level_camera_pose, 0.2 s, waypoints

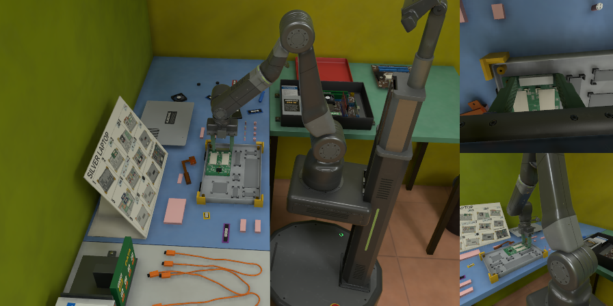R -24 1117 1352, 0 100 0, 100 0 -5, 56. Base. Camera 1151, 0 65 76, 100 0 0
R494779588500600500600500495056 B500500500

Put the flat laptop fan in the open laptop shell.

R492774592500600500600500498056
